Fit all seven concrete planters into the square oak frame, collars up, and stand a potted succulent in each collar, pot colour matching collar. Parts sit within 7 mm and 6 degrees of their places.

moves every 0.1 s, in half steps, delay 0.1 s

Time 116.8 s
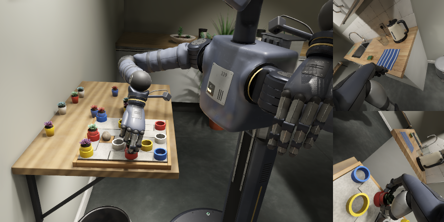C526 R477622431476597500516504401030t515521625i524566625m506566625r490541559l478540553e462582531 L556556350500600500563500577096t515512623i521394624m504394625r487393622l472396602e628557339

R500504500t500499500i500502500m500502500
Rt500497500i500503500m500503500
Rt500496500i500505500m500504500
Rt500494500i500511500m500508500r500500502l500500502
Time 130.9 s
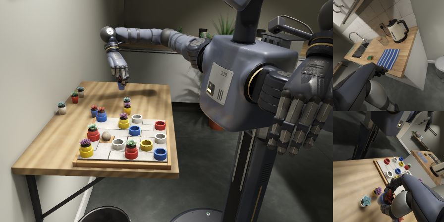C526 R455602528500600501556501417029t515523625i524567625m507568626r490541559l478541553e505558586 L556556350500600500563500577096t515512623i521394624m504394625r487393622l472396602e628557339

R531500401
R533502401
R533502403
R531500403e456514476
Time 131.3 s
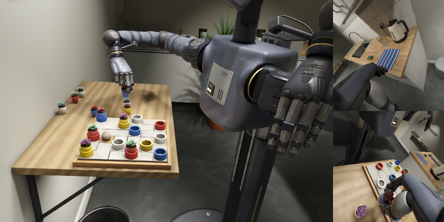C526 R462602506500600501555501417029t515523625i524567625m507568626r490541559l478541553e498562582 L556556350500600500563500577096t515512623i521394624m504394625r487393622l472396602e628557339

R531498403e449512468
R533498403e444516461
R533502403e442520455
R531506403
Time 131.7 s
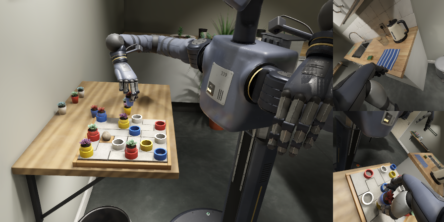C526 R470602485500600501556501417029t515523625i524567625m507568626r490541559l478541553e485565573 L556556350500600500563500577096t515512623i521394624m504394625r487393622l472396602e628557339

R529522415
R524540432
R516548456
R508544481
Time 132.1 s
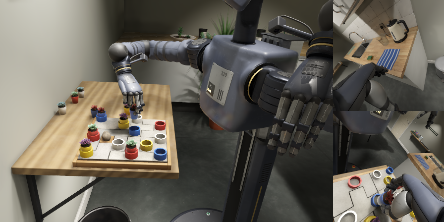C526 R475608470500600501556501417029t515523625i524567625m507568626r490541559l478541553e477570565 L556556350500600500563500577096t515512623i521394624m504394625r487393622l472396602e628557339

R502528496
hold
hold
R500500500
